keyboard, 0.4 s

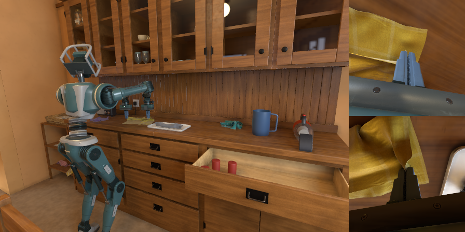R -257 356 1757, 0 100 0, 96 0 -27, 2. L -468 357 1788, 0 100 1, -97 0 25, 2. Base. Camera 599, -1 20 98, 100 3 0

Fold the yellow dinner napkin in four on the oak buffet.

R> a6 f10 s22 L> a6 f10 s25
